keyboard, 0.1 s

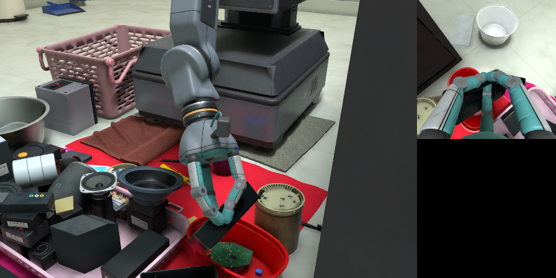R 19 389 483, 20 73 -66, -95 30 4, 0, tips 0 -4 146, 6 4 146, -8 6 147. Camera 562, 0 47 88, 100 0 0

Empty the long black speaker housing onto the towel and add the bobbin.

> d8 r1 w2 k1 e3 l6 z22
